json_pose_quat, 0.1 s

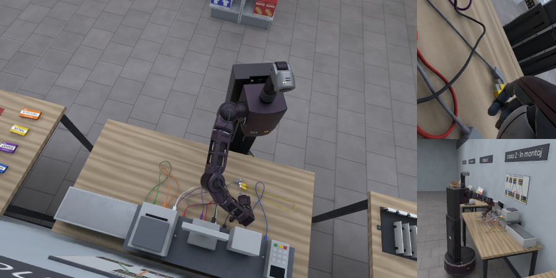R 396 -70 828, -1 25 -97, -100 -2 0, 19, tips 14 17 90, 14 62 91, 5 36 62, -8 34 55, -18 33 50. Base. Camera 631 -369 2210, -42 10 -90, 11 99 6
{"arm": {"position": [0.396, -0.070, 0.828], "rotation": [0.089, -0.708, 0.694, 0.091], "gripper": 0.019, "thumb": [0.014, 0.017, 0.090], "index": [0.014, 0.062, 0.091], "middle": [0.005, 0.036, 0.062], "ring": [-0.008, 0.034, 0.055], "little": [-0.018, 0.033, 0.050]}, "base": [0.000, 0.000, 0.000]}

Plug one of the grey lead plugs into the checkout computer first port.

{"arm": {"position": [0.397, -0.064, 0.803], "rotation": [0.091, -0.710, 0.692, 0.089], "gripper": 0.020, "index": [0.014, 0.062, 0.092], "middle": [0.006, 0.037, 0.062]}}
